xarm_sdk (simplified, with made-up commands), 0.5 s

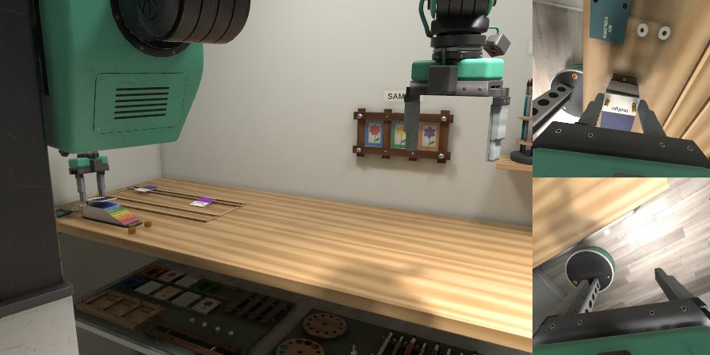R 362 -449 321, 0 0 -100, 0 -100 0, 110. L 233 618 68, -4 -13 -99, 95 31 -7, 57. Base. Camera -257 -757 424, 64 73 -22, 75 -66 -1
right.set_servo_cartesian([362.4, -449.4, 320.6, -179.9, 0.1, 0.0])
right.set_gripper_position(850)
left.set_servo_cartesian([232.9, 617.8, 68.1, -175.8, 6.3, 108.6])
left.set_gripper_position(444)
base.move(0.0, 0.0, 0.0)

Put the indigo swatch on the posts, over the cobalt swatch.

right.set_servo_cartesian([362.4, -448.8, 321.0, -179.9, 0.1, 0.0])
left.set_servo_cartesian([231.7, 616.1, 57.0, -180.4, 0.1, 108.3])
left.set_gripper_position(368)
base.move(0.0, -0.1, 0.0)
